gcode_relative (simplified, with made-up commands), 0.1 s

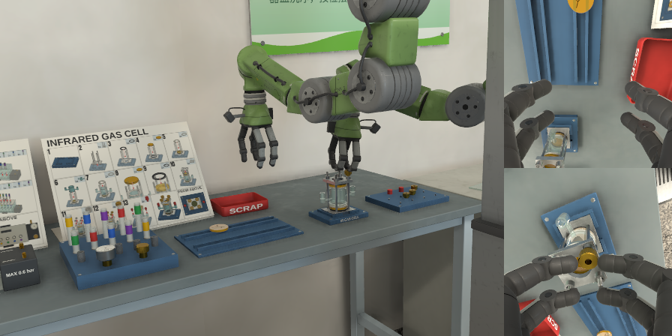R 470 24 132, 4 12 -99, -94 34 0, 17, tips 18 -16 131, 18 17 131, -18 16 130, -18 -16 130. L 562 232 180, 0 0 -100, 100 -1 0, 74, tips 19 45 146, 18 -45 147, -18 -45 146, -18 45 146. Base. Camera -702 881 467, 87 -44 -21, -46 -89 -5

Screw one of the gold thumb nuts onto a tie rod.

T1 G91 G1 X-3.5 Y-0.2 Z-0.3 A-0.1 B0.0 C12.0 S17.0
T2 G91 G1 X0.0 Y0.0 Z0.0 A0.0 B0.0 C0.0 S74.0
